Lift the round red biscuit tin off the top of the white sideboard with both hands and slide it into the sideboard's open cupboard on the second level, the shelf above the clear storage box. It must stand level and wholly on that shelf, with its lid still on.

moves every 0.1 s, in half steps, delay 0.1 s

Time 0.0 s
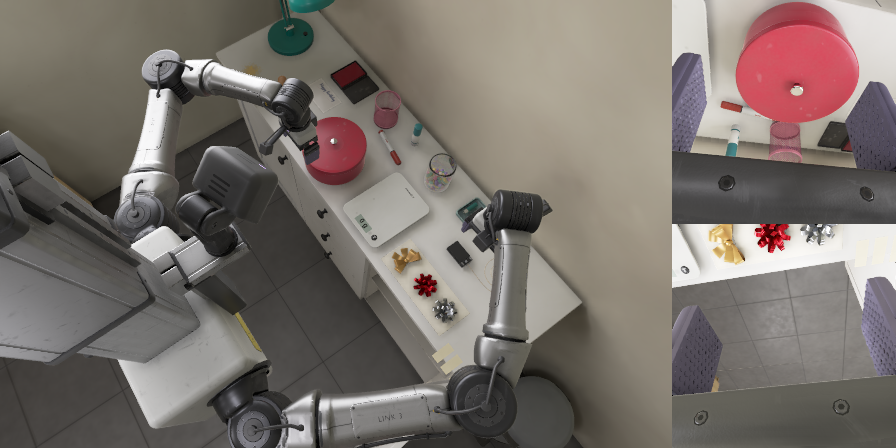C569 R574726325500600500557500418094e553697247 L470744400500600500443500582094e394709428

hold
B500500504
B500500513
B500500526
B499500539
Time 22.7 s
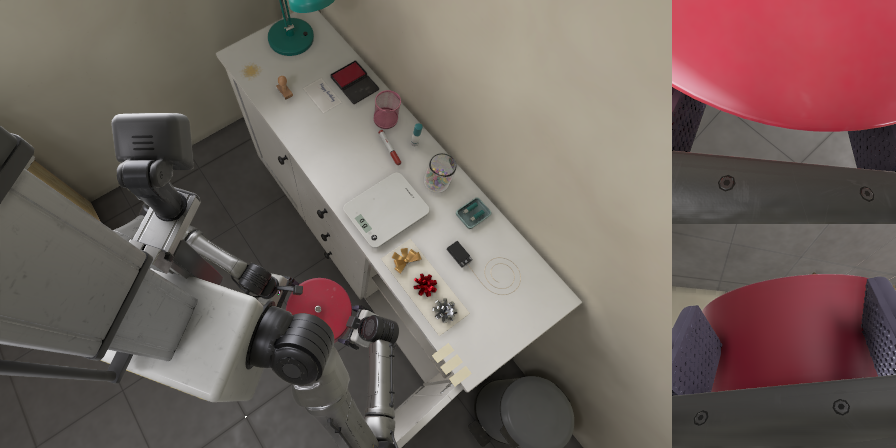C569 R500842299454586521460501408094e509778213 L454843318546587480463499407094e362786365

Re393546521
Re413538523
hold
hold
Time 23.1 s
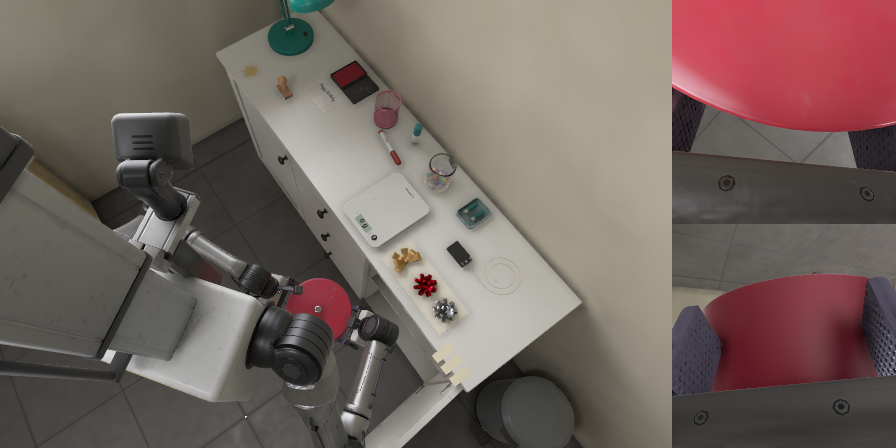C569 R500842299454586521460501408094e490787216 L454843318546587480462499407094e362786365

hold
L525490488
hold
Re483506505
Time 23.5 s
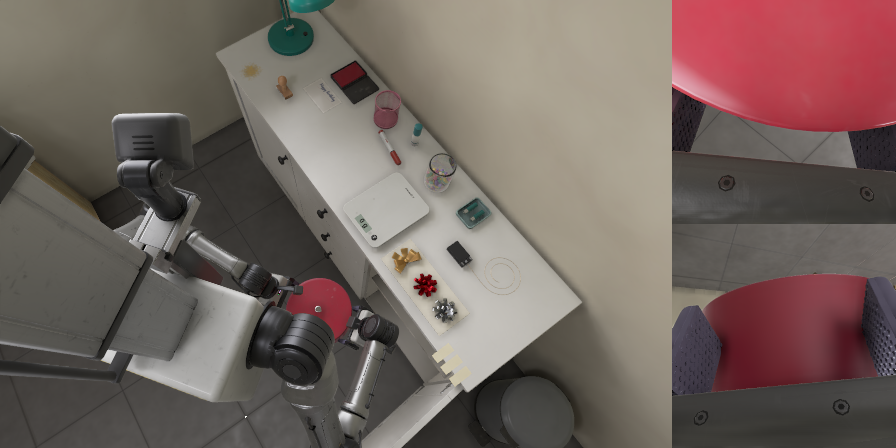C569 R500842299454587521460501408094e489787216 L454843319546587480462499407094e362786365

Re457516516
Re432526530
Re420528538
Re418528545
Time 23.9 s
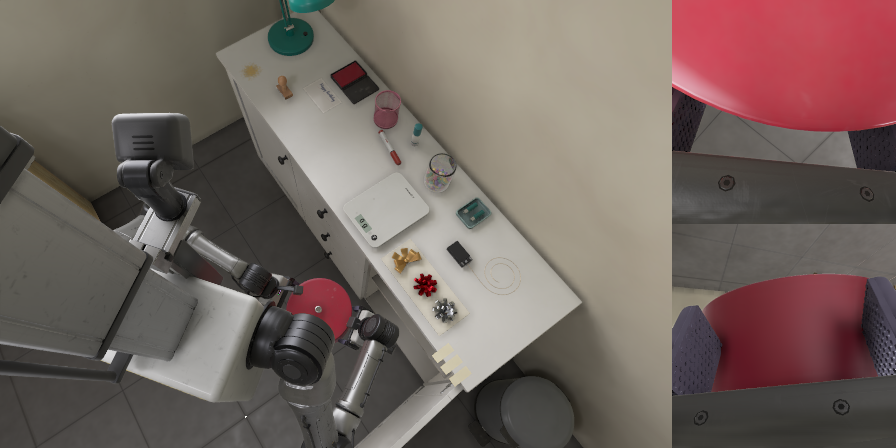C569 R500841299454586521460501408094e482790219 L454843318546587480462499407094e362786365

Re418526551
Re421522555
Re426518557
Re435514554
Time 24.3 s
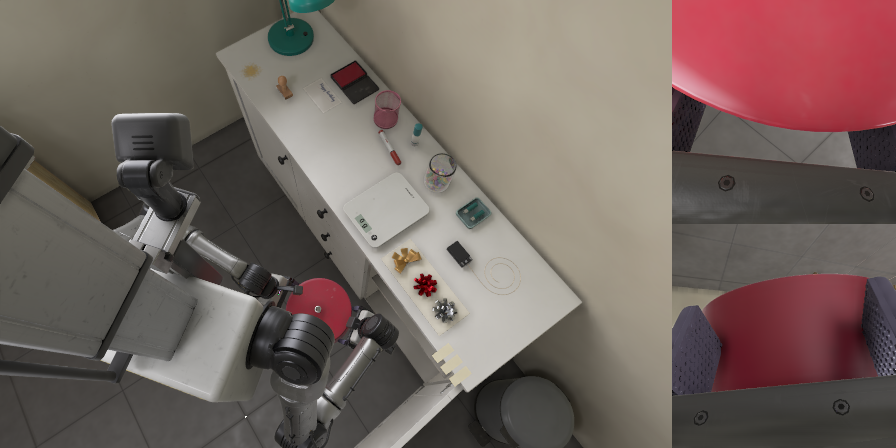C569 R500841299454586521460501408094e467795228 L454843318546587480462499407094e362786365

hold
hold
hold
hold
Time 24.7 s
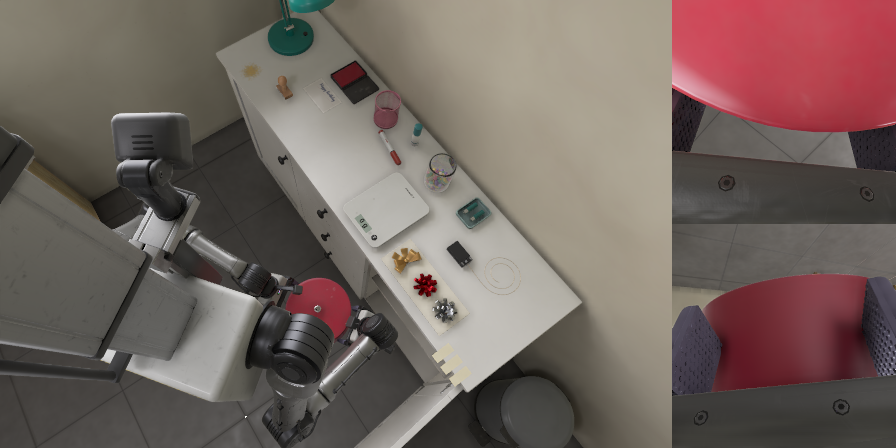C569 R500841299454586521460501408094e460797235 L454843319546587480462499407094e362786365

B501500498
B502499496
B502498494
B503497492
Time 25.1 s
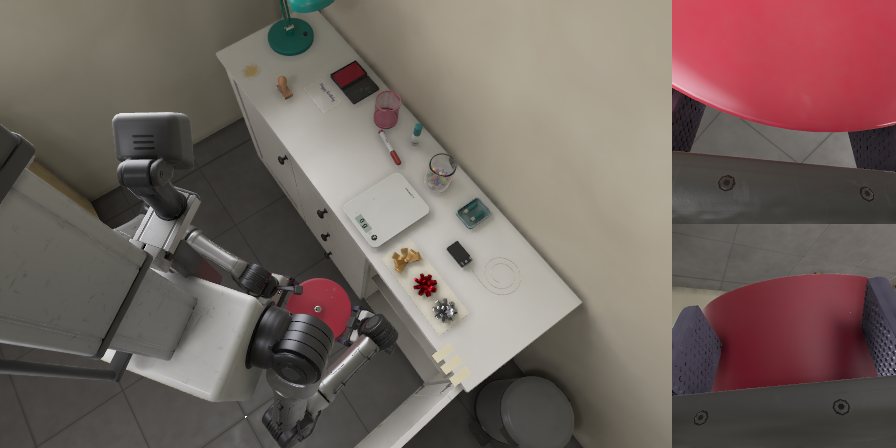C569 R500841299454586521459501409094e460797235 L454843319546587480461499408094e363786366

B504497489
B506496487
B506496486
B506495485
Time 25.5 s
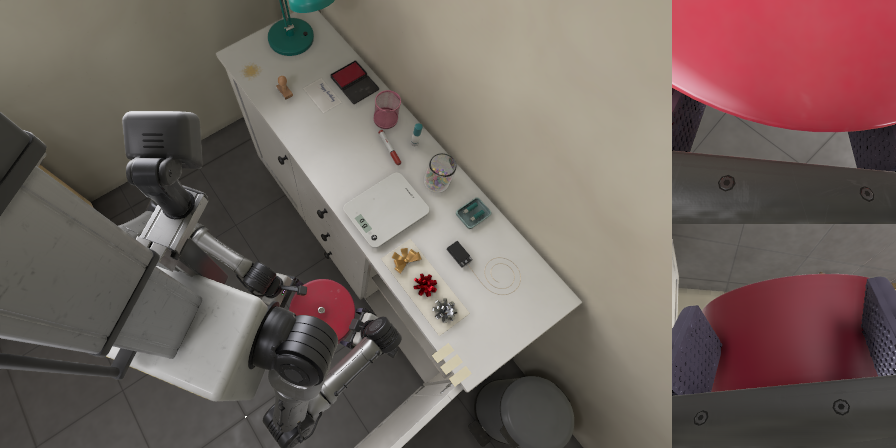C569 R502841297455586523456501410094e461797235 L457843319545587478459499409094e367786368

L525490486496502493500 B507495484
B508496484
B507495483
B507495483
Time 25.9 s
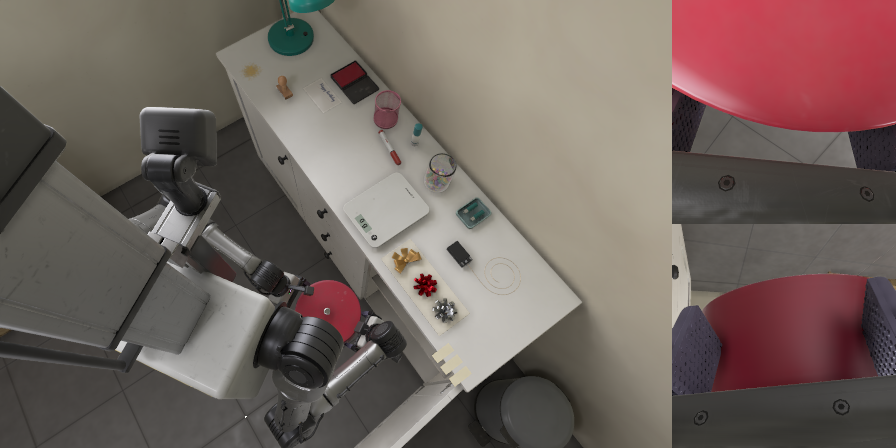C569 R506841296456587525452501412094e461797235 L462843319544587476454499411094e375786373

B507496484
R478502511 B507496485
B507496485
B506496486
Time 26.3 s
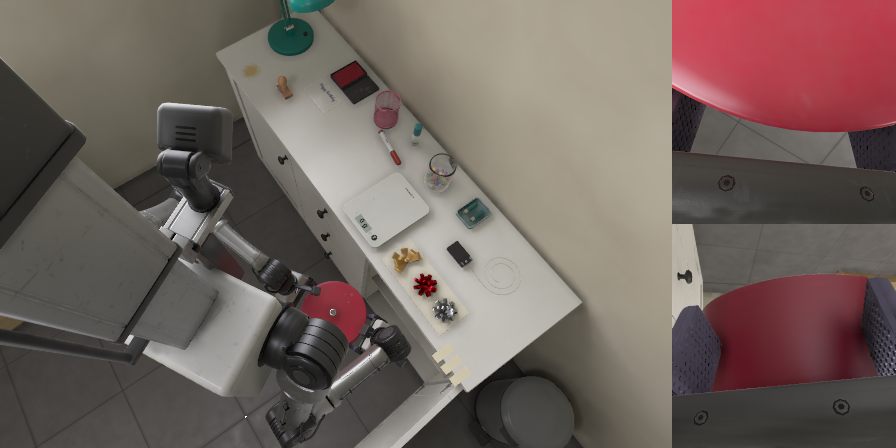C569 R510841293458587527448501415094e462797235 L467843319543587474450499414094e382786377

B505497488
B504498491
B503498493
B503499494
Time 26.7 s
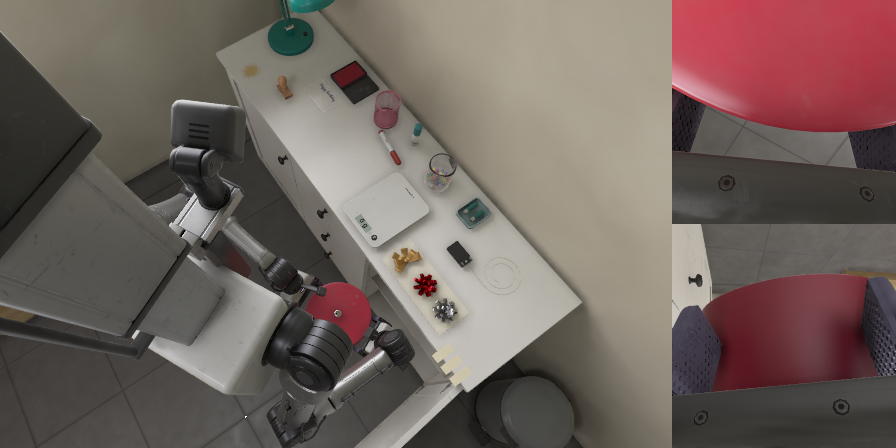C569 R512841292459587528445501417094e462797235 L471843319542587472447499416094e388786380

hold
hold
B500499499
B501499498
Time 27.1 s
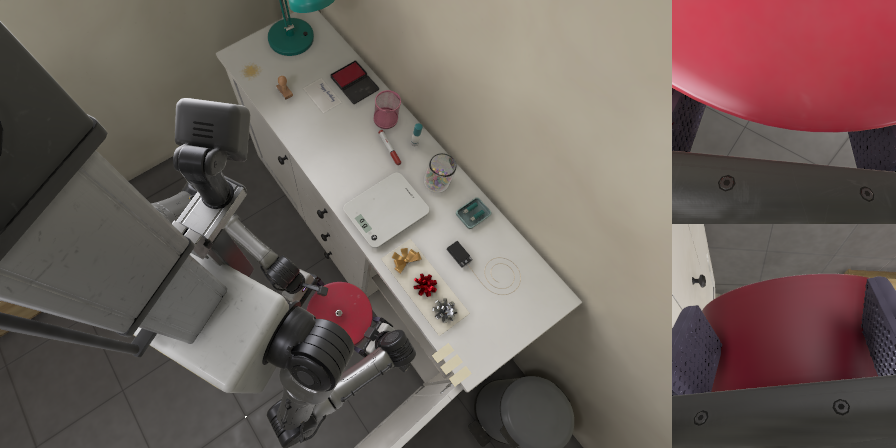C569 R513841292459586529444501417094e463797235 L472843319541587472446499416094e389786381

hold
hold
hold
hold
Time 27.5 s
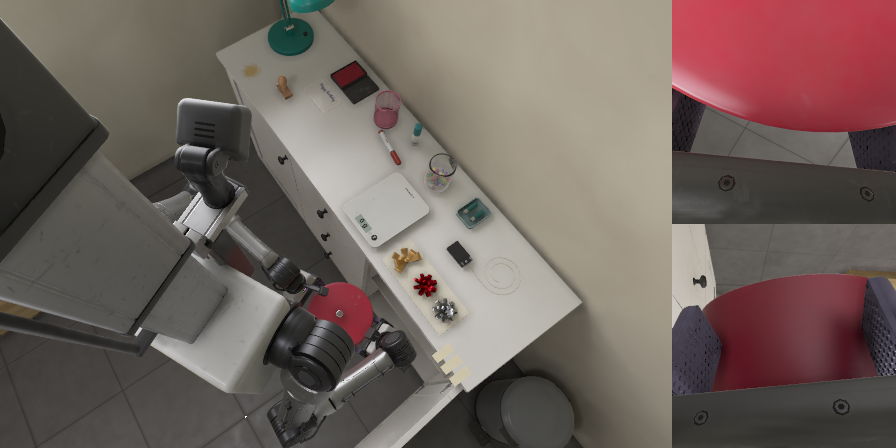C569 R513841292459586529443501418094e463797235 L472843319541587472445499416094e390786382

hold
hold
hold
hold
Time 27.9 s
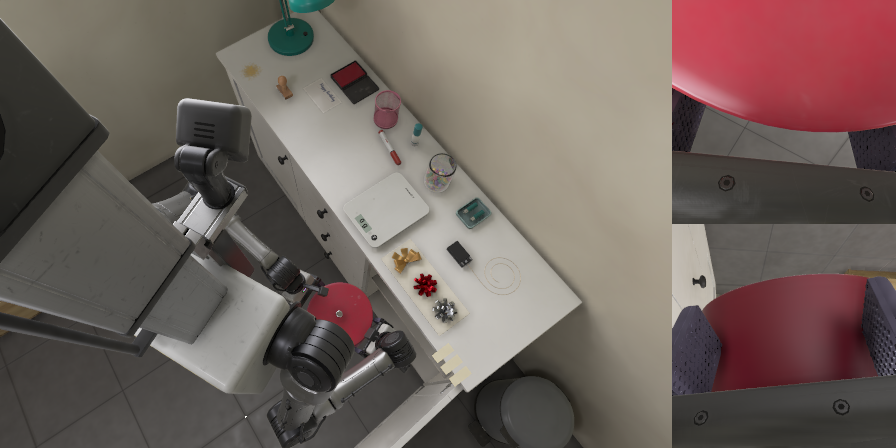C569 R513841291459586529443501418094e463797235 L472843319541587472445499416094e390786382

hold
L522492483
R480510515e491508505 L522498483e510514493
R480524515e491520505 L522510483e510526493
R480536515e491534505 L520524483e510538493
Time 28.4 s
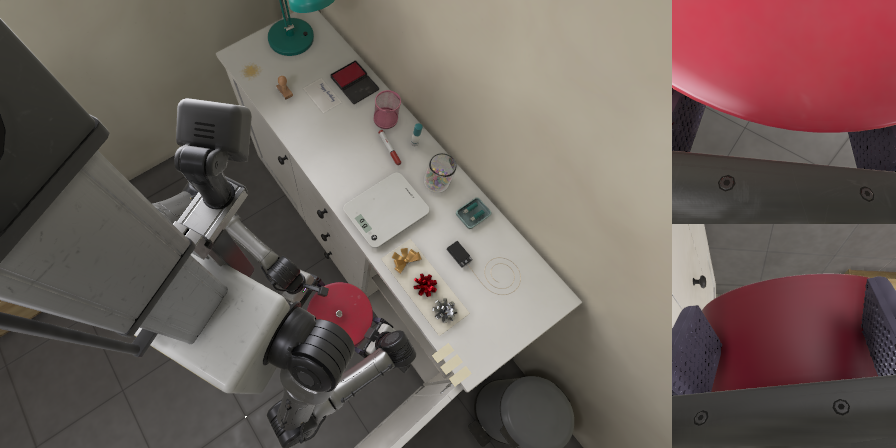C569 R513842291459587529443501418094e463797235 L472844319541587472445499416094e390786382

R479544513e491540505 L522534483e510546491
R480554515e491542505 L522544483e511550488
R480550515e491542505 L522538483e512548490
R480546515e491542505 L522534483e512546492
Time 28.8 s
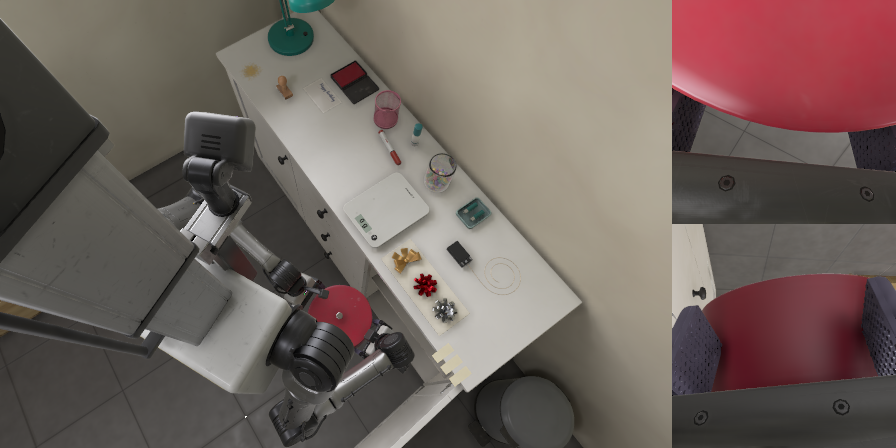C569 R513851291459587529443501418094e463806235 L472853319541587472445499416094e390795381

R480544515e491540505 L522532483e512546492
R480542515e491540505 L522530483e513544494
R480540515e491540505 L522528483e513544494
R480542515e491540505 L522530484e511544494
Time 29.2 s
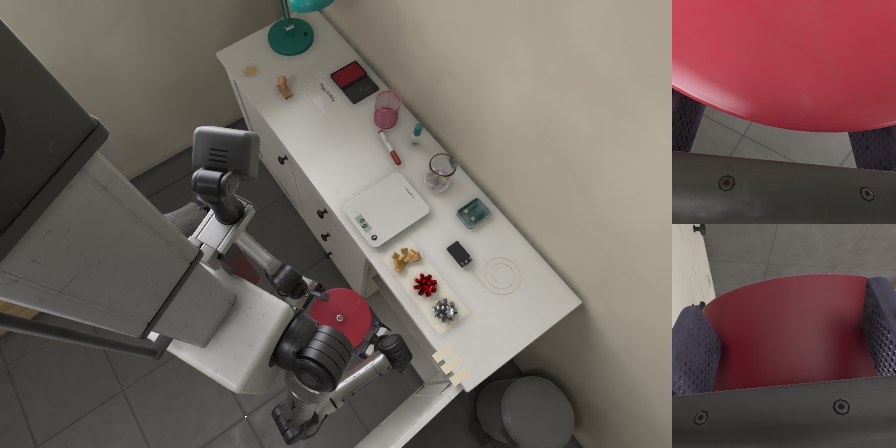C569 R513861291459587529444501417094e463815235 L472862319541587472446499416094e390804381

R480542515e491540505 L522530484e510544493
R480542515e491540505 L520530483e513544494
R479542513e491540505 L520530483e513544494
R479542513e491540505 L522530483e513544494
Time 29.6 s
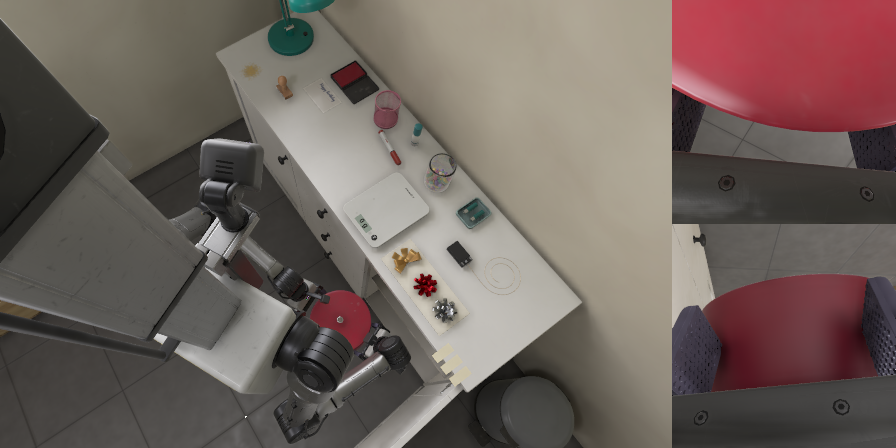C569 R513870291459587529444501417094e463823235 L472871319541587472446499416094e390813381

R480542515e491540505 L522532484e512544492
R480542515e491540505 L522530484e513544494
R480534515e491540505 L520522483e511542496
R480522515e490532503 L520510483e512534498
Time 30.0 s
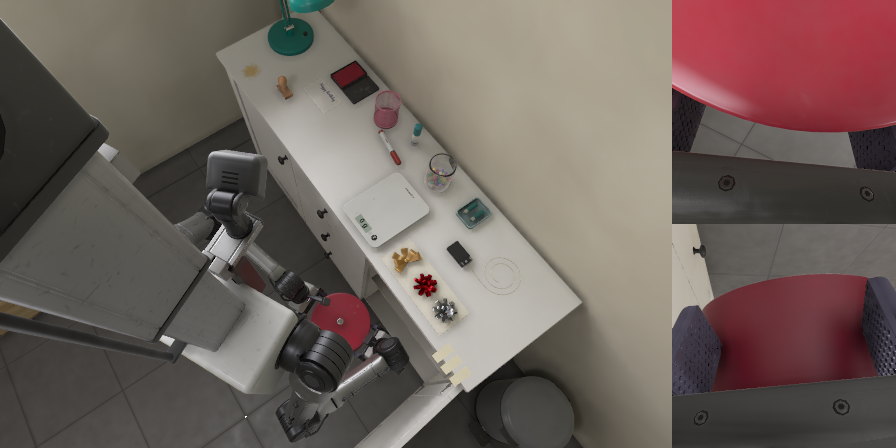C569 R513879291459587529443501418094e463832235 L472880319541587472445499416094e390822381

Re490516503
L522492484
hold
hold
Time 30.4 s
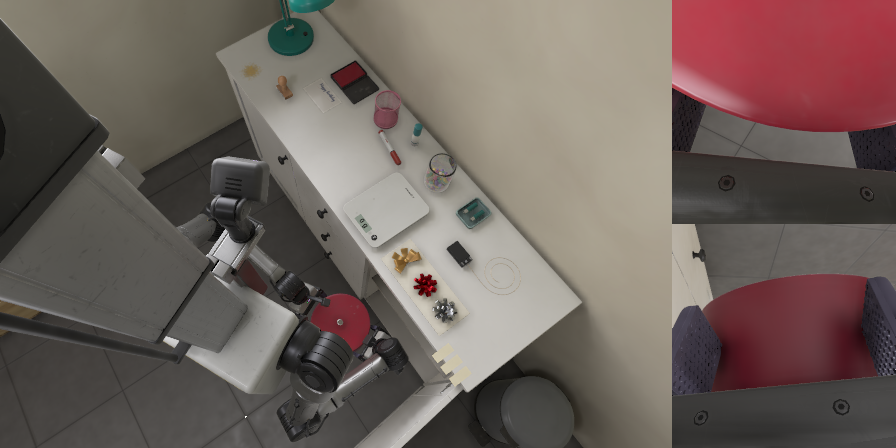C569 R513881291459586529444501417094e463837235 L472882319541587472446499416094e390826382

R479504513
L522492483
R485508517e500500500 L527494485
R492512519504498505500e513500494 L535498491496502493500
R504516526e525504494 L547502497496504493500
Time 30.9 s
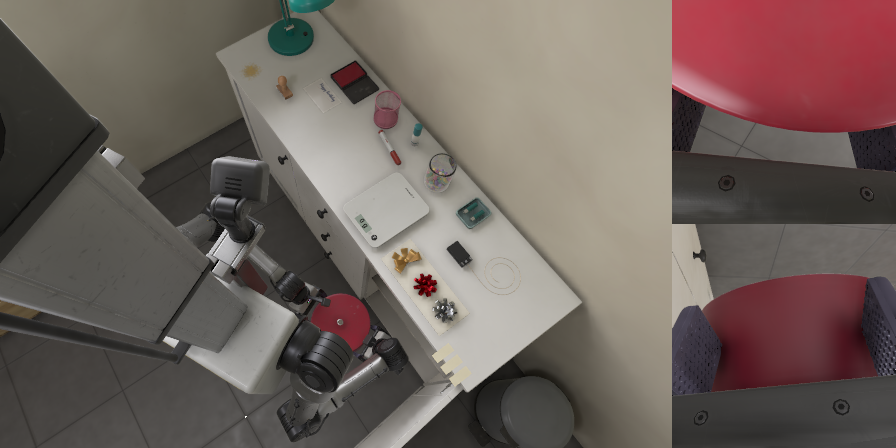C569 R513881292459586529443501418094e463837235 L472883319541587472445499416094e390825382

R514520529504500505500e532510507 L560508504496506493500
R530526536 L574512508
R544528539 L584514507496500493500
R560526542504490505500 L595510501496496493500
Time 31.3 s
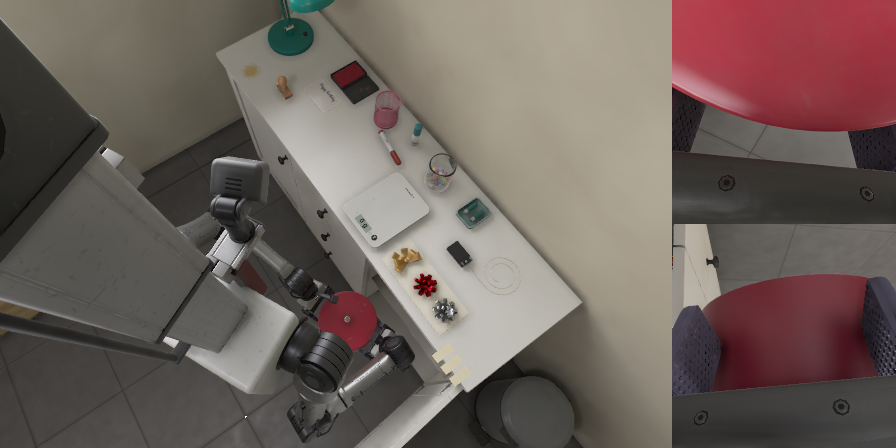C569 R520885295460586530442501419094e472838235 L480886323541587471443499418094e397824382

R567520540503486503500 L599506494496490493500
R570512536503482503500 L601498487496486493500
R568508535504478505500 L596492480496482493500
R568504535504474505500 L595486476496478493500e561508449
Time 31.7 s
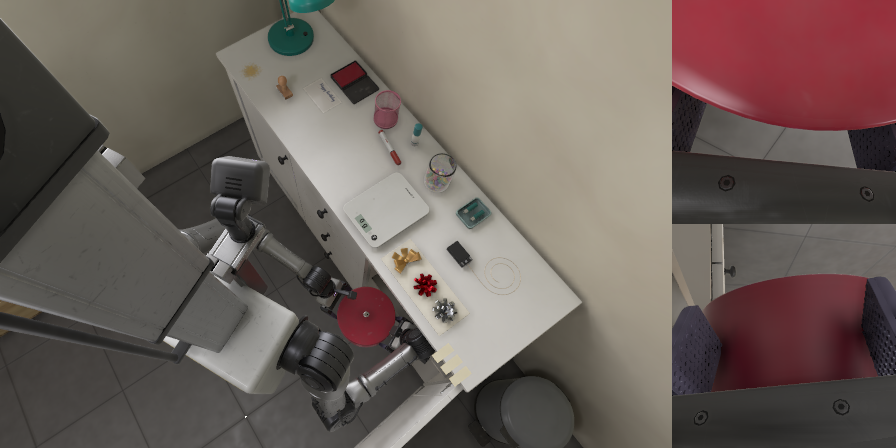C569 R538889300458586527448501415094e490842242 L495890326543587474450499414094e409825377

R567502533504472505500e603488528 L597482474496476493500e563506446
R568498535504470505500e607478525 L598478473498476492500
R565496534501470504500 L601478474498476492500
R563496534501472504500 L601478481498478492500
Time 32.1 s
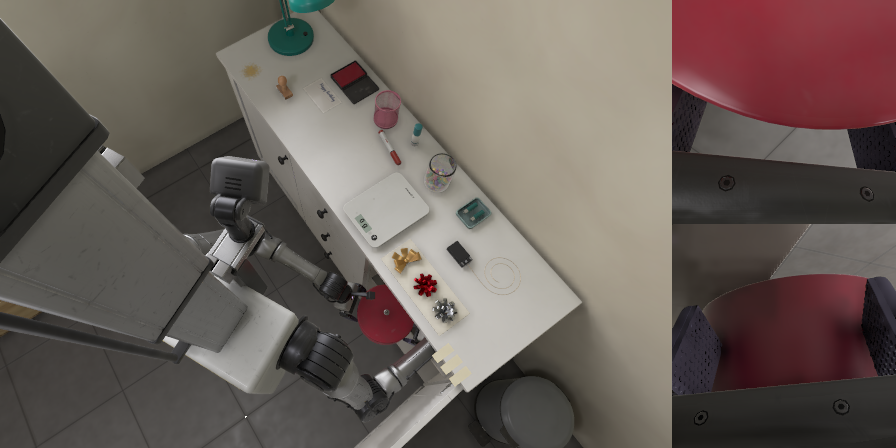C569 R557889306453586520464501407094e514839248 L511889323547587482466499406094e419827367

R556502539502474506500 L597480488498480492500
R544506539502480506500 L587486496498484492500
R527510533502486506500 L574490502498490492500
R510514524502490506500 L559494502
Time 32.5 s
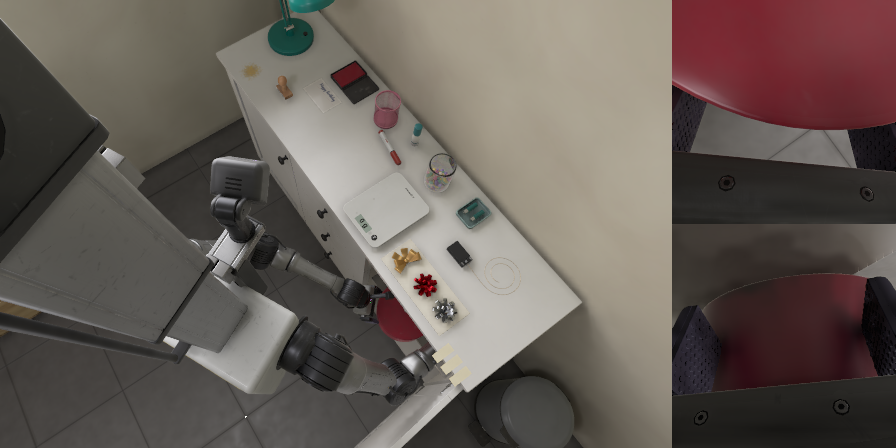C569 R575887312451586512479502402094e532832260 L526888322549587490481499402094e431826357

R495516516 L547494502
R485516511 L535492497498500492500e526486490
R480514509 L530490495e522486495
Le519488494
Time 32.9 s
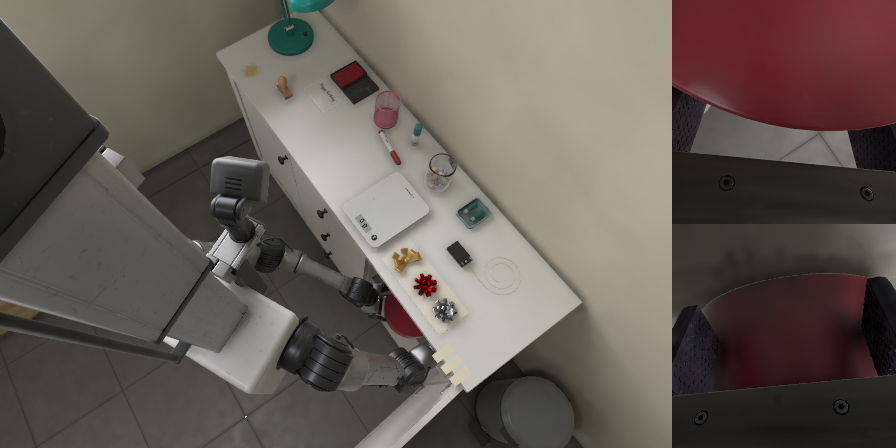C569 R580889315451586511481502402094e537829266 L531889324549587491483499401094e436823354

hold
hold
hold
R476510503 L525488492
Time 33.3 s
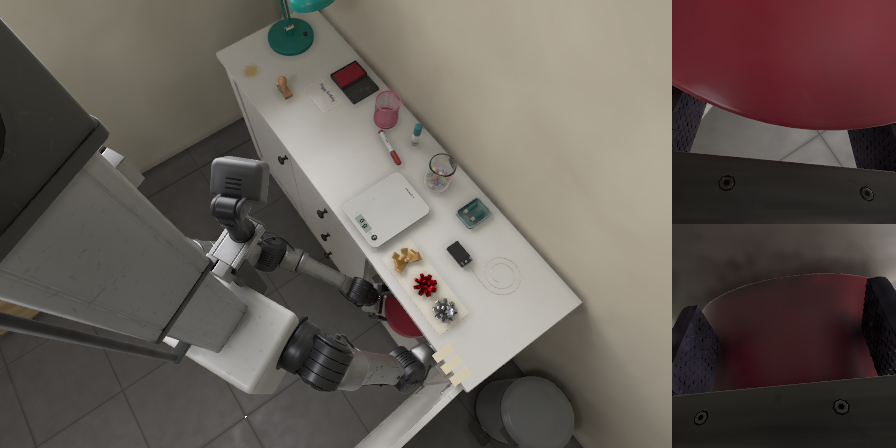C569 R581889316451586511481502402094e538829266 L532890324549587491483499401094e436823355

R477514505 L525492492
R478516505 L523496493
R478518503 L522498491
R478518503 L522500491
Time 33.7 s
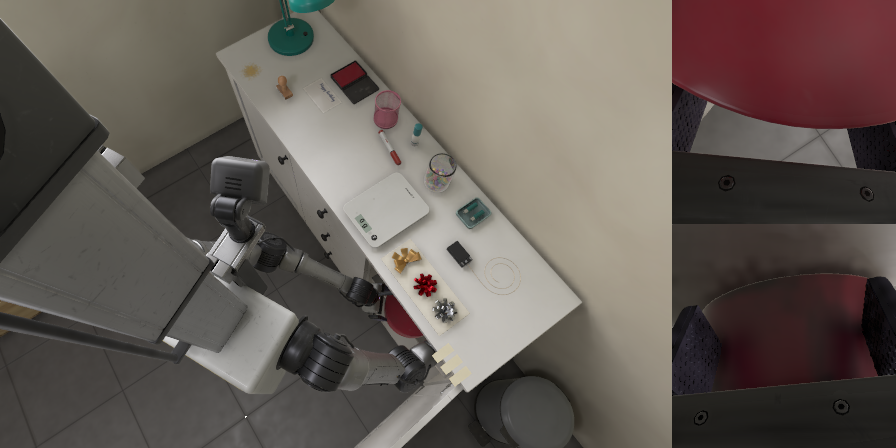C569 R581890316451586511481502402094e538829267 L532891324550586491483499401094e436823354

R478518503 L520500491
R478518505 L521498493
R478516505 L522498495
R478518505 L521502493
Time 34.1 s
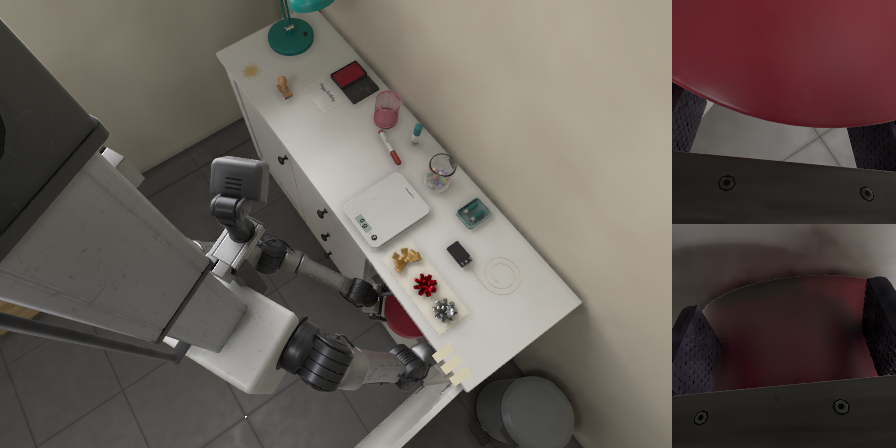C569 R581893315450586511481502402094e538829268 L532892324550586490483499401094e437823353

R500500500500500500500 L500500500500500500500
hold
hold
hold
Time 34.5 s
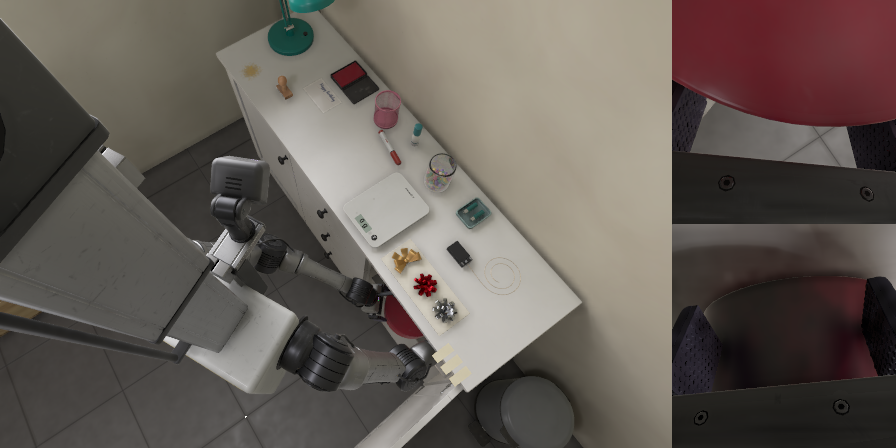C569 R581893315451586511481502402094e538829268 L532892324550586490483499401094e436823353

hold
R506498498
R514496498 L498498501
R523488495503502495500 L494498500
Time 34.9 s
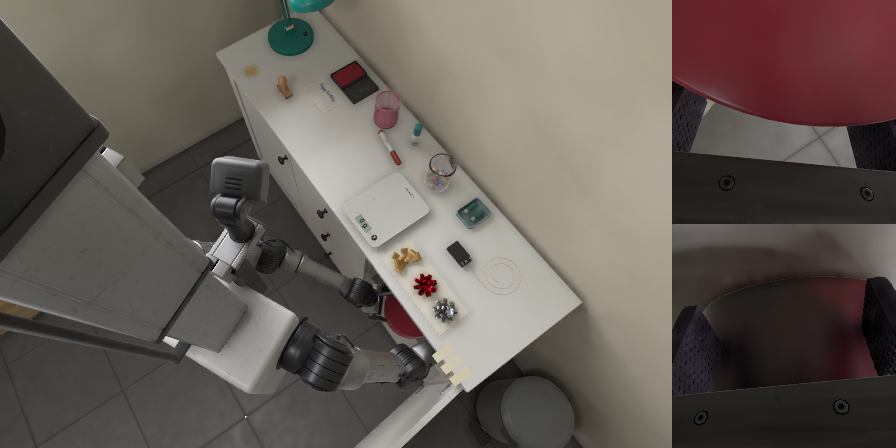C569 R581892315450586511481502402094e538828268 L532892324550586490483499401094e436823353

R529482493505504488500 L490498503
R525480492510506478500 L487498500
R518478492514508472500 L489498499
R510478491514508470500 L491500499
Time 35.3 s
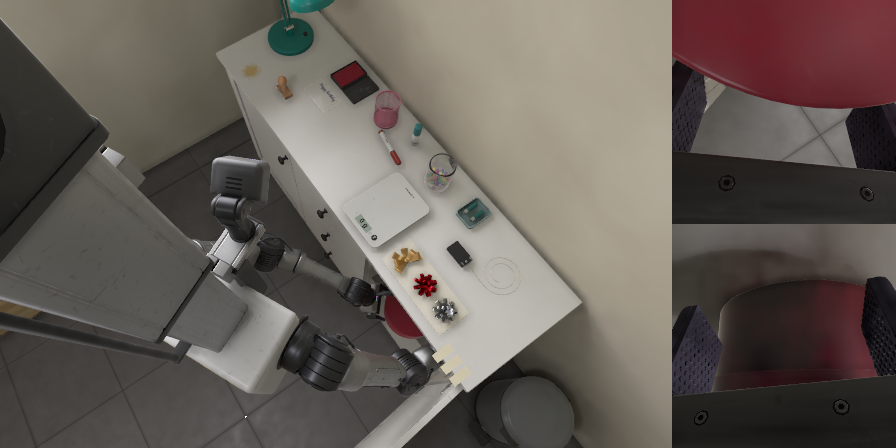C569 R587888314461591518478510403094e538828264 L530892325550586490483499401094e434824355

R508478491513510469500 L491500499
R506478492512508467500 L494498500
R501478491512508467500 L494498500
R497478490512508467500 L495498497
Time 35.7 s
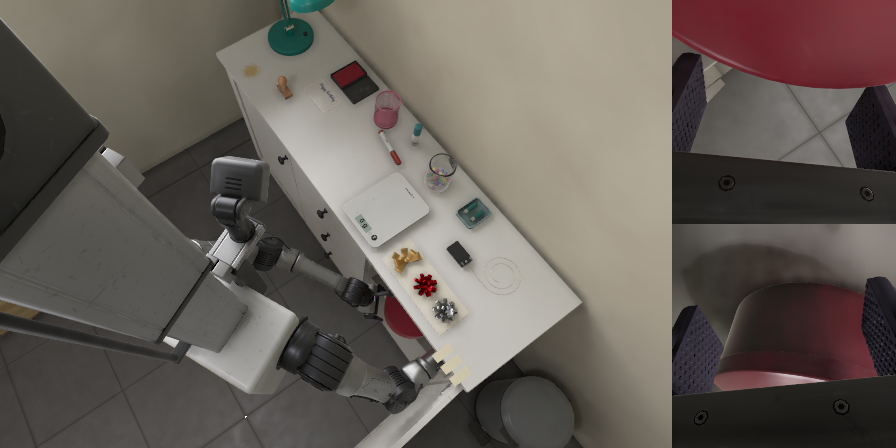C569 R589883312486595528477525406094e530832253 L528892324550586490483499401094e433825356

R494478489513506469500 L495498497
R492478488512506467500 L493498498
R489476487511506467500 L494498500
R485476486511506467500 L493498498
